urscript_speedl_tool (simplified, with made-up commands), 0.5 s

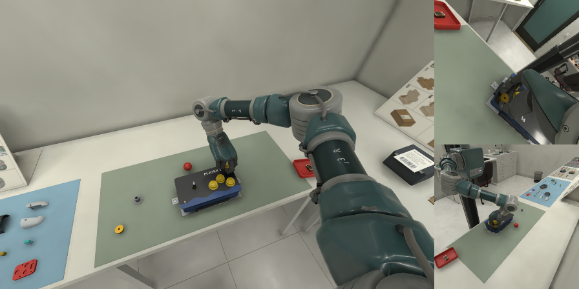R 34 546 421, 0 100 0, 52 0 -85, 16, tips 15 31 124, 24 61 126, 6 62 124, -10 43 56, -22 42 51. Base. Head -20 46. Camera 609, 0 72 69, 100 0 0

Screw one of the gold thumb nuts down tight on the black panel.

speedl(in_tool([-0.001, 0.000, 0.000, 0.00, -0.02, 0.94]), a=5)
rq_move(253)
set_thumb([0.000, 0.000, 0.000])
set_index([0.000, 0.000, 0.000])
set_middle([0.000, 0.000, 0.000])
set_ring([0.000, 0.000, 0.000])
set_little([0.000, 0.000, 0.000])
set_base([0.000, 0.000, 0.000])
set_head([0.00, 0.00])
